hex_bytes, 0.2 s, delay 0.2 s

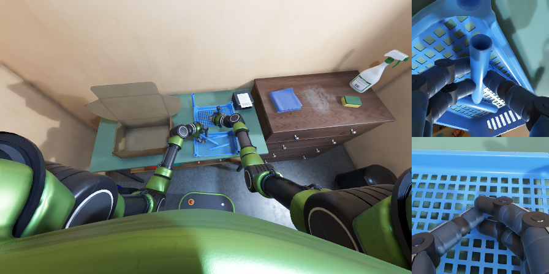R 58 856 579, -20 66 72, 96 -1 27, 0, tips 0 -5 144, 12 3 146, -12 2 142. L -3 859 417, 43 90 3, 50 -26 82, 7, tips 0 11 145, 12 -15 147, -12 -11 146. Base. Camera 1661, 0 90 44, 100 0 0

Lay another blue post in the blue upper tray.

800800800800800800FFF8008008008008008008008008008057F8810800800800E8A8008198078007CF8078007CC801800800800
